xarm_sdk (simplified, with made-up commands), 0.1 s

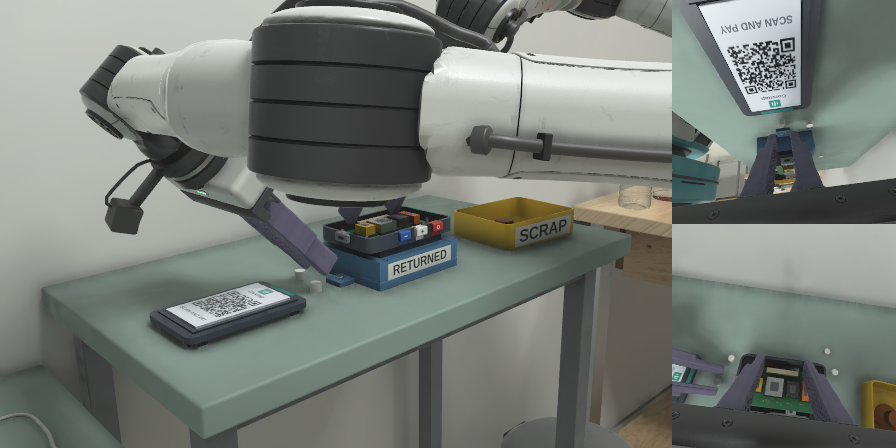R 501 57 71, 55 -16 -82, -28 -96 0, 57. L 506 168 38, -19 -68 -71, 96 -27 0, 21. Base. Camera 97 722 257, 55 -80 -26, -83 -56 -3
right.set_servo_cartesian([501.2, 56.6, 71.0, -179.8, -34.8, -16.1])
right.set_gripper_position(377)
left.set_servo_cartesian([506.3, 167.8, 37.9, -180.0, 45.1, 74.2])
left.set_gripper_position(137)
base.move(0.0, 0.0, 0.0)

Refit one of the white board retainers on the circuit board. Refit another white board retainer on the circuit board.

right.set_servo_cartesian([501.2, 51.1, 92.9, -179.5, -35.3, -12.7])
left.set_servo_cartesian([506.1, 167.8, 38.1, -180.0, 45.0, 74.1])
